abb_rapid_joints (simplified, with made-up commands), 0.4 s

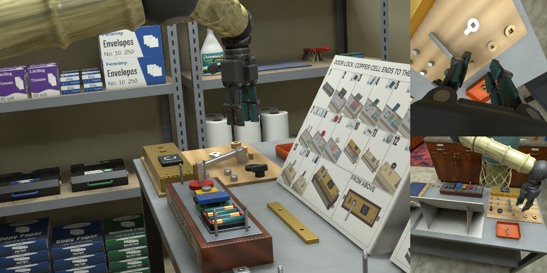R joints 100 3 76 76 -77 -80 -56, 782 217 113, 1 0 -100, 80 59 1, 42. Torso joints 642. Camera 509 -1206 381, 12 97 -21, 99 -14 -8
MoveAbsJ [100.0,3.3,76.1,75.7,-77.2,-79.7,-56.4], v10, fine, tool0;
g_MoveTo 42.2;
Set_torso [641.7];

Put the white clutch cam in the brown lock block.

MoveAbsJ [99.9,1.4,73.4,82.1,-77.4,-75.3,-20.1], v300, fine, tool0;
Set_torso [643.1];
